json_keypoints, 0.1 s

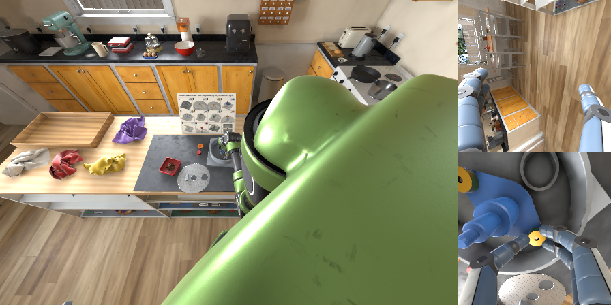R 433 -495 71, 0 0 -100, -98 18 0, 15, tips 0 -16 143, 12 15 146, -12 17 147. L 408 407 267, 71 41 -57, -49 -28 -82, 126, tips 0 75 145, 12 -74 147, -12 -74 147. Base. Head -54 56. Camera 73 -59 922, 33 -45 -83, -81 -59 0
{"right": {"points": [432.9, -494.4, 191.4, 449.7, -497.7, 71.3, 415.5, -491.4, 71.4], "thumb": [0.0, -15.6, 143.5], "index": [11.5, 15.2, 145.5], "middle": [-11.5, 17.4, 146.6]}, "left": {"points": [322.4, 358.0, 335.0, 371.8, 386.8, 206.7, 443.8, 428.2, 326.8], "thumb": [0.0, 75.2, 145.4], "index": [11.5, -74.1, 146.5], "middle": [-11.5, -74.1, 146.5]}, "base": [0.0, 0.0, 0.000], "head": [-0.938, 0.974]}

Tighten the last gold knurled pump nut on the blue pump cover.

{"right": {"points": [433.5, -494.7, 192.6, 442.6, -497.6, 72.6, 423.4, -491.9, 72.7], "thumb": [0.0, -2.9, 138.3], "index": [11.5, 5.9, 141.8], "middle": [-11.5, 2.1, 141.0]}, "left": {"points": [322.6, 358.3, 334.9, 371.8, 387.0, 206.5, 444.1, 428.5, 326.6]}, "base": [0.2, 0.1, 0.000]}
